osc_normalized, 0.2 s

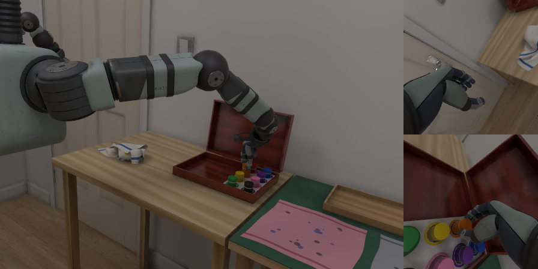R 629 -335 65, 1 0 -100, 72 69 1, 22, tips 13 22 104, 20 56 105, 5 56 105, -8 36 47. L 439 380 230, 0 0 -100, -98 20 0, 36, tips 13 -15 104, 18 -64 106, 4 -64 105, -10 -64 102. Base. Camera -276 -797 470, 77 56 -30, 61 -79 8

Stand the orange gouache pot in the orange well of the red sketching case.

[0.005, -0.003, -0.059, 0.000, 0.000, 0.000, 0.83, 0.000, 0.000, 0.000, 0.000, 0.000, 0.000, 0.000, 0.000, 0.000, 0.000, 0.000, 0.000, 0.000, 0.000, 0.000, 0.000, 0.000, 0.000, 0.11, 0.000, 0.000, 0.000, 0.000, 0.000, 0.000, 0.000, 0.000, 0.000, 0.000, 0.000, 0.000, 0.000, 0.000, 0.000]
